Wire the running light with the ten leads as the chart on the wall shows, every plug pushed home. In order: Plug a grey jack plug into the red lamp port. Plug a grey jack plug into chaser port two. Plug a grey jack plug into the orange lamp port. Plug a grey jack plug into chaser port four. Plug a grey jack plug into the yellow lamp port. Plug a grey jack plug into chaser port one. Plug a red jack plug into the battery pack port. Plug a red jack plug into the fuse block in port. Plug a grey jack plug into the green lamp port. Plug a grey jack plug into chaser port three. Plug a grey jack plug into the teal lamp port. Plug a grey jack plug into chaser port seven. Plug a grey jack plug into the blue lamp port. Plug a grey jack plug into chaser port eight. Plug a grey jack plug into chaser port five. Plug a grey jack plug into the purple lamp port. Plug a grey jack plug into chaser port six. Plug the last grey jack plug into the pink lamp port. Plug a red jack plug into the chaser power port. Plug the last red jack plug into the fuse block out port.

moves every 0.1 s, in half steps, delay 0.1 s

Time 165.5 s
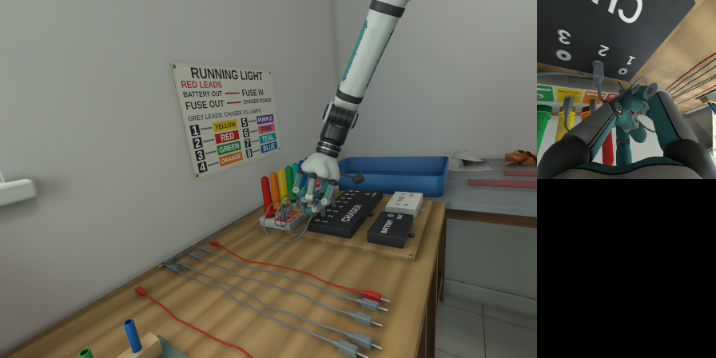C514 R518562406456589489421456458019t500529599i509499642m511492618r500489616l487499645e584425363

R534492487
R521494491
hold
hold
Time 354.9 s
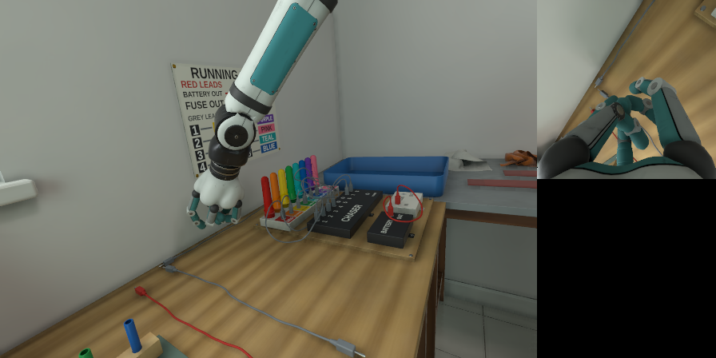C514 R456557386459585533551552431023t500531592i520494646m510494622r507485610l480494647e554436338

R422548464517460498500
R440546476512474500500
R458540486504488500500
R479526497
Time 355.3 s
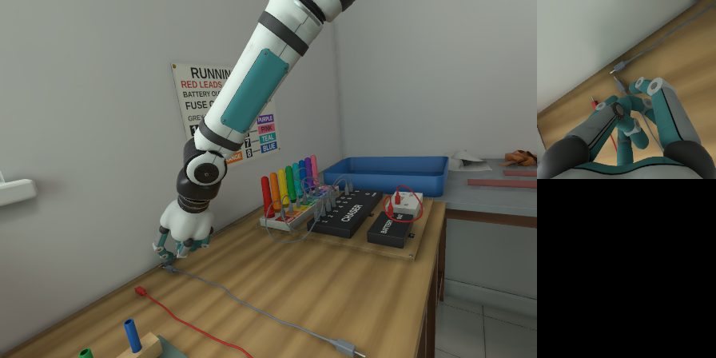C514 R438569377453583531570556456023t500531593i520494646m510494622r507485610l480494647e543453336

R493512501
hold
hold
hold
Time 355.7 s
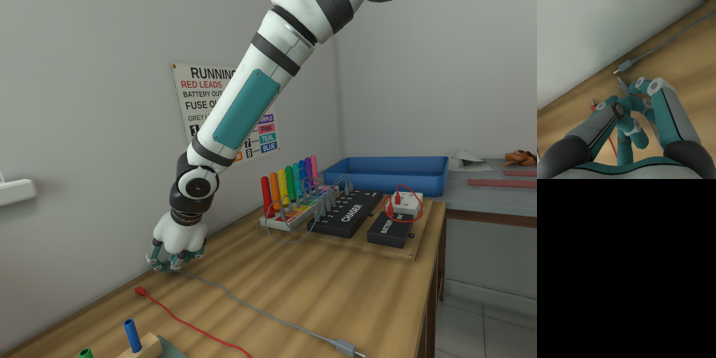C514 R435572377452582530570557456023t500531592i520494646m510494622r507485610l480494647e542456336

hold
hold
hold
hold
R504496500
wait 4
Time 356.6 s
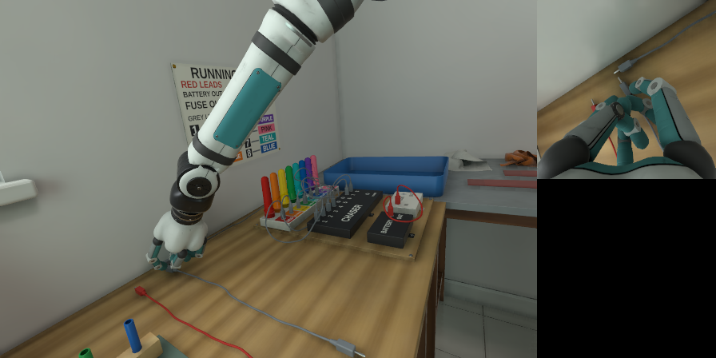C514 R436572377452582530570557456023t500531592i520494646m510494622r507485610l480494647e542455336

R501504503
R498510504
R498516504
R498518504501500503500
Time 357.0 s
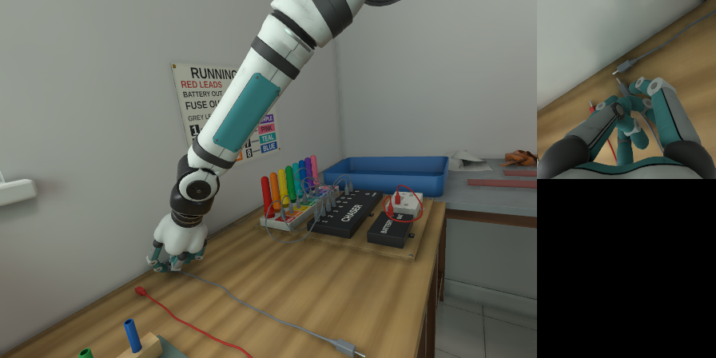C514 R435573377452582530570557456023t500531593i520494646m510494622r507485610l480494647e542457336

R499514502
R499504502
R502500501
hold
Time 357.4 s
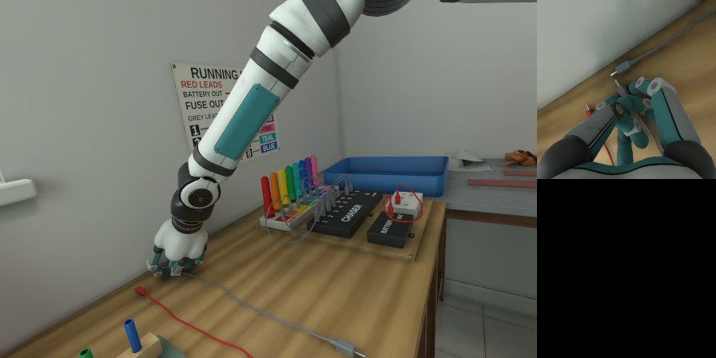C514 R434576378451582530569558456023t500531593i520494646m510494622r507485610l480494647e541460337

hold
Rl501500500
hold
Ri500500501l501501500
Ri500501501
R502498501l501502500
R502496501l500503499
Ri501501501
R503498499i502501501l499502499
Rl498500501
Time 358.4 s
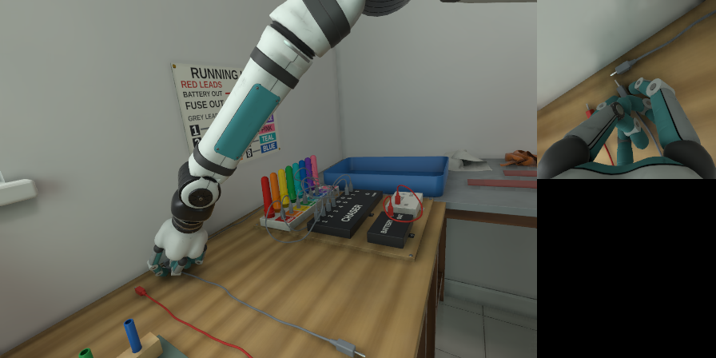C514 R434576378451582531569558456023t500531592i519494647m510494622r507485610l481496646e541459337

Ri503500500l499498501
Ri503500499
Ri503499499l500497501
Ri501499499l500497501
Ri497500500l498497501
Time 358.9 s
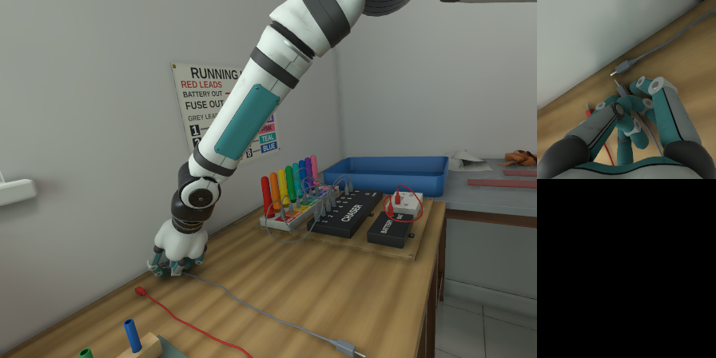C514 R434576378451582530569557456023t500531593i522493646m510494622r507485610l480493647e541460337

Ri491502498l508503498
Ri488504495l513506493
Ri488504494l513506493
Ri488504494l513505492
Ri488503493l513504492
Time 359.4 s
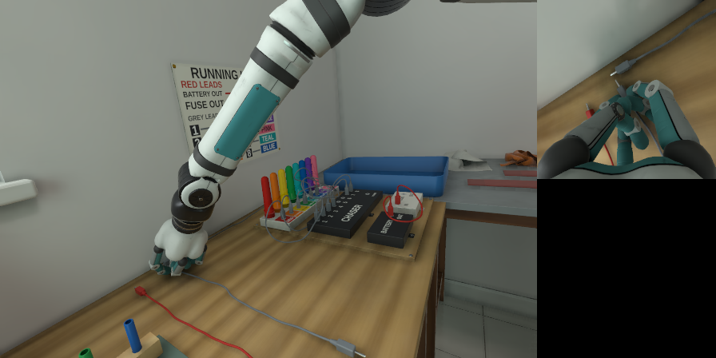C514 R434576378451582530569557456023t500531592i512497643m510494622r507485610l488497643e541460337

Ri488502492l513504491
Rl512502492
hold
hold
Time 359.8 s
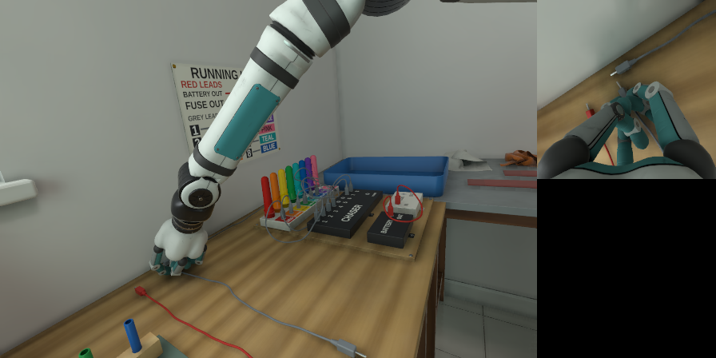C514 R434576378451582530569557456023t500531593i511499642m510494622r507485610l489499643e541459337

R506484497
R513466493
R532440483
R556422473
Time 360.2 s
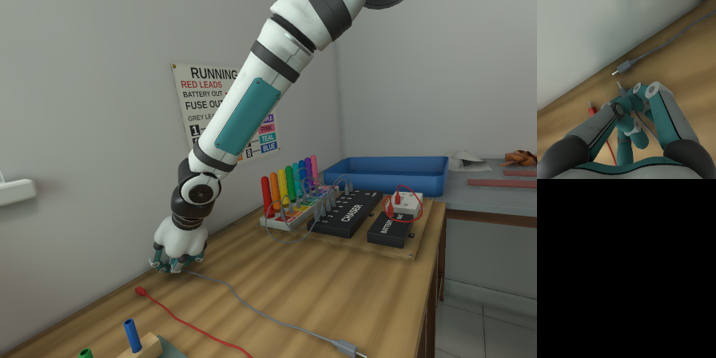C514 R435573377451582530569558456023t500531592i511499642m510494622r507485610l489499643e542456336

R575410470499502502500
R590412474496508500500
R594420485487522502500
R594430499481538506500
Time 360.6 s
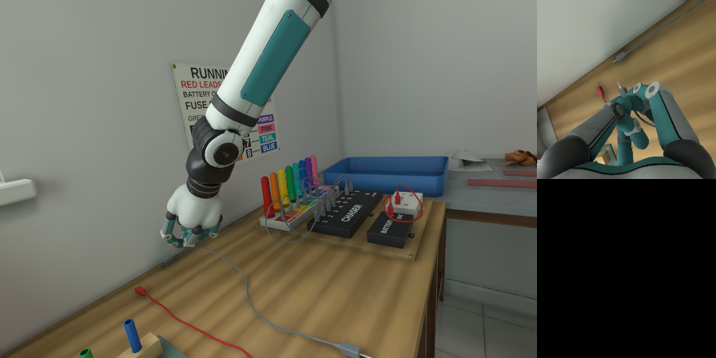C514 R449555372451582531568558454023t500531592i511499642m510494622r507485610l489499643e553435332

R593438514477552505500
R589444528472558505500
R584452541470564504500
R580458550469566503500
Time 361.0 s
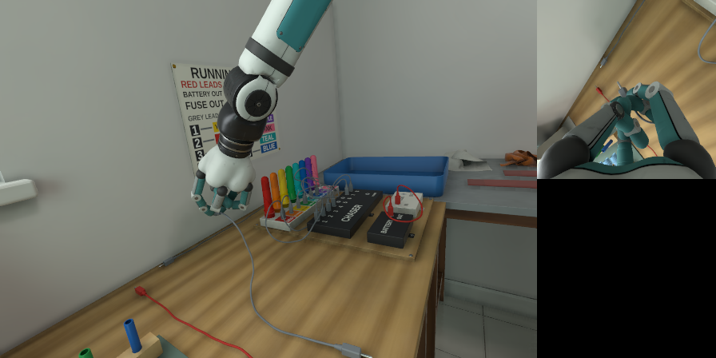C514 R471541375459585533539549422023t500531593i511499642m510494622r507485610l489499643e570418331

R576466557465566501500
R572470564463568500500
R568478571462566500500
R566482575461564501500
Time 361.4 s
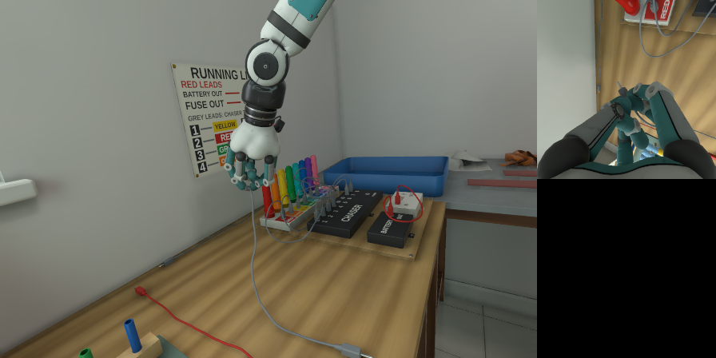C514 R487534388473592527494526404023t500531592i511499642m510494622r507485610l489499643e577414336

R566490579458562502500
R565494581454558505500
R565498581451554505500
R567504582450552509500
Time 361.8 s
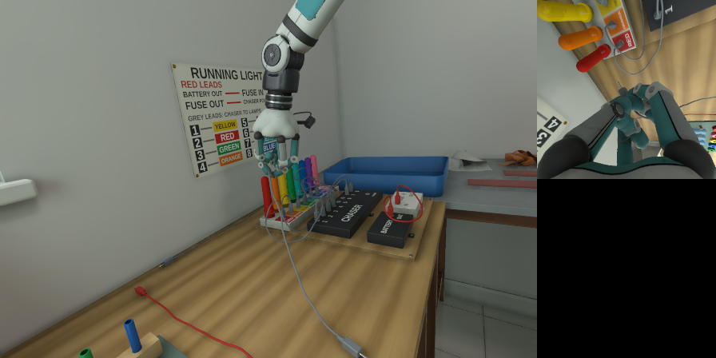C514 R501533404478597506452495413023t500531593i511499642m510494622r507485610l489499643e581417348

R570512581450548512500
R572518580451544514500
R577526576454538518500
R582536572460532519500
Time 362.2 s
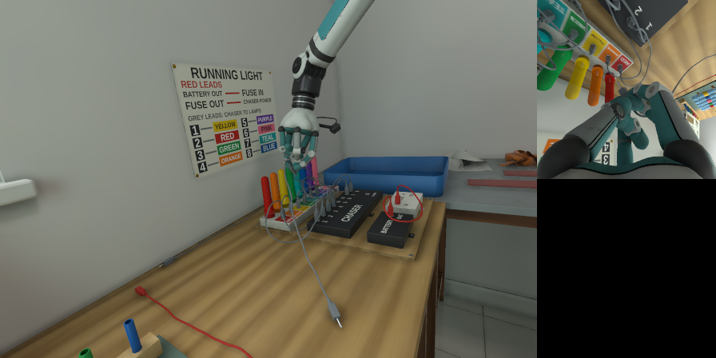C514 R515536421467592480428461442023t500531592i511499642m510494622r507485610l489499643e587425365

R589548562474520513500
R596558550489508508500
R594566528
R586572510
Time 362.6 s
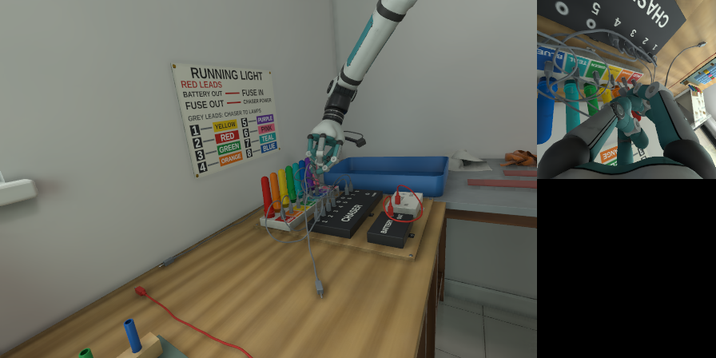C514 R531545432456585470426447459023t500531593i511499642m510494622r507485610l489499643e593432375

R559564500501500498500
R533552498
R513532498
R502514501
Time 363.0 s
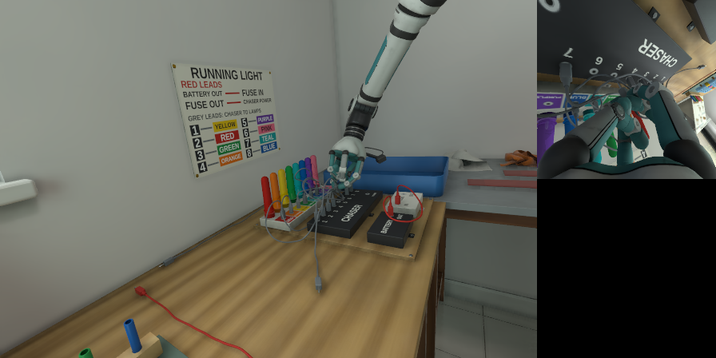C514 R545560433456585470426447459023t500531592i511499642m510494622r507485610l489499643e597438382

hold
hold
hold
hold
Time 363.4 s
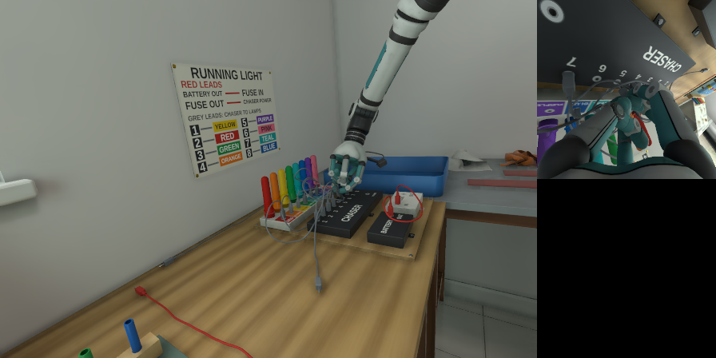C514 R545561434456585470426447459023t500531593i511499642m510494622r507485610l489499643e597438382

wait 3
R499498497
R497498496
hold
hold
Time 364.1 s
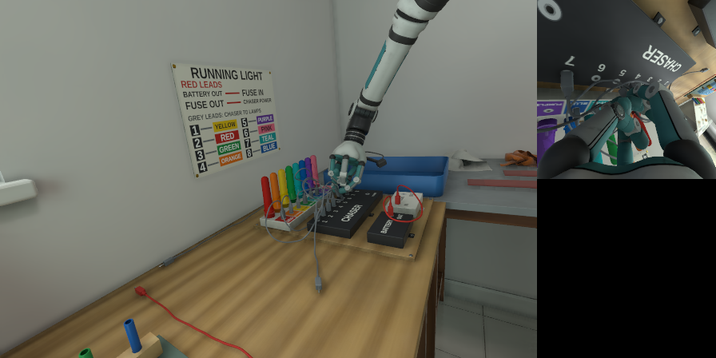C514 R544561434456585470426447459023t500531592i511499642m510494622r507485610l489499643e597438382

hold
R501486498
R501472498
R501456498
R501446498
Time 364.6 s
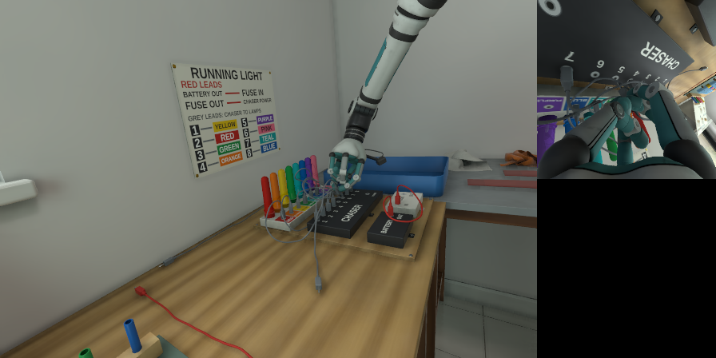C514 R544557433456585470426447459023t500531593i511499642m510494622r507485610l489499643e598435380

R503444499
R501450498
R501468498
R501484498
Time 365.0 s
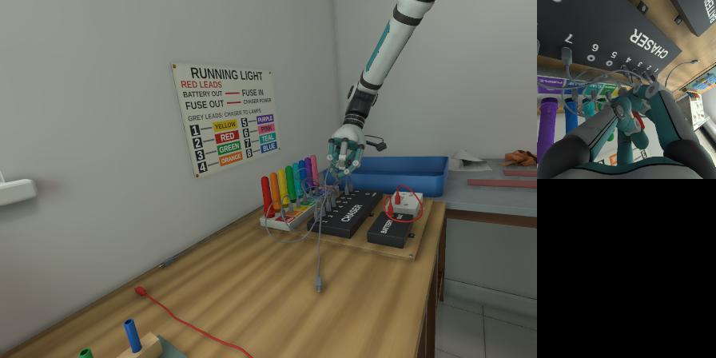C514 R544547434456585470426447459023t500531592i511499642m510494622r507485610l489499643e599431377

R501492498
hold
hold
hold
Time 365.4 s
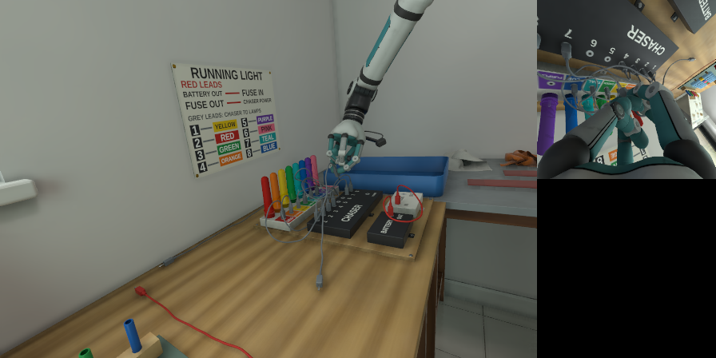C514 R544545433456585470426447459023t500531593i511499642m510494622r507485610l489499643e599430376

hold
hold
R519498494498498508500
R535500490496494516500
R532506492498494512500
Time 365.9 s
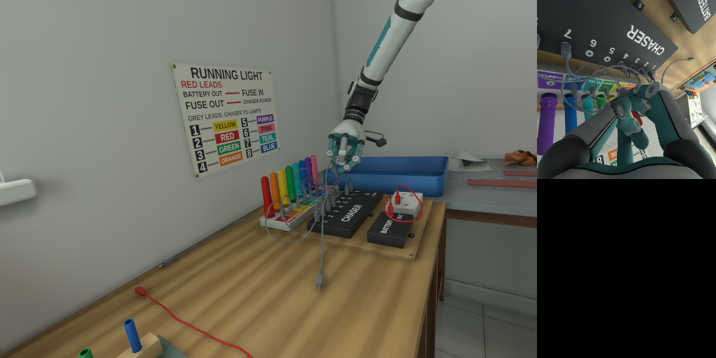C514 R545545433455584469427445459023t500531592i511499642m510494622r507485610l489499643e600430376

R512520495
R501558498
R498588499
R501572498
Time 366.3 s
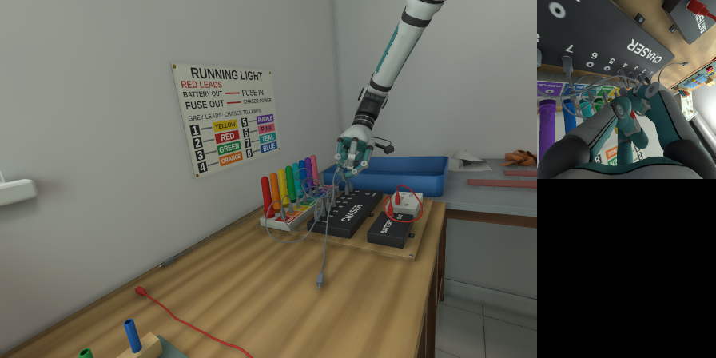C514 R549551432451581467431441457023t500531593i511499642m510494622r507485610l489499643e602433380

R501536498
R493508501
R483496502
R478494506
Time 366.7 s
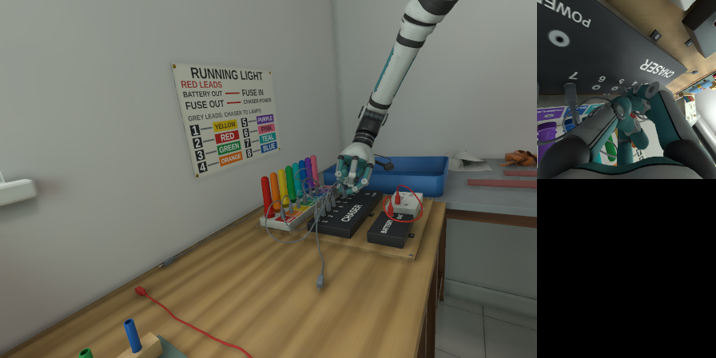C514 R548562433451581467431441458023t500531592i511499642m510494622r507485610l489499643e600439384

R481494506
R489496503
hold
hold
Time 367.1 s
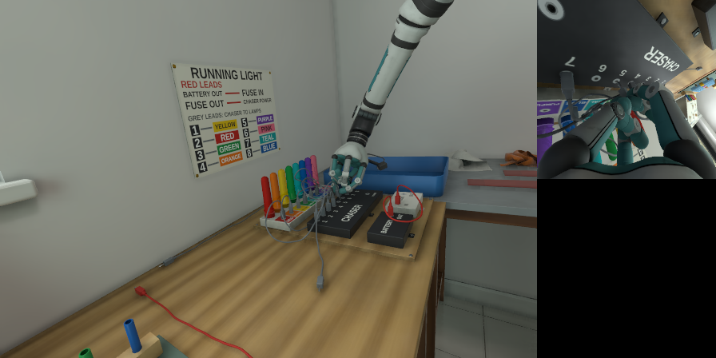C514 R545561434451581467431441458023t500531593i511499642m510494622r507485610l489499643e598440384

hold
R498498499504504493500
R494498499507504488500
R491500495505502491500
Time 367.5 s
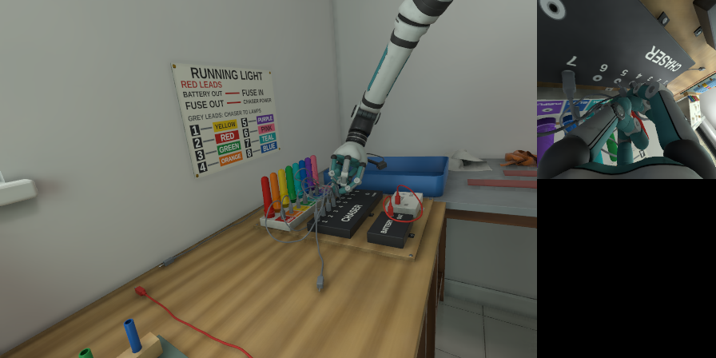C514 R544561434453583469429444458023t500531592i511499642m510494622r507485610l489499643e598439383

R493502496500502496500
R495504497
R494504499
R494502499
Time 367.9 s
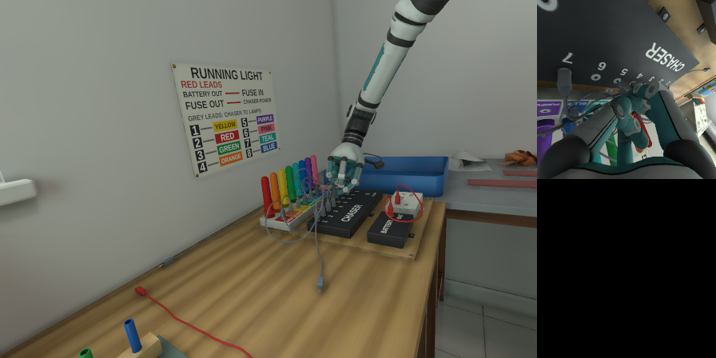C514 R542562434456585470426447458023t500531593i511499642m510494622r507485610l489499643e596439383

R495502497
R500502500501500503500
R508502502497500505500
R513502505495500509500
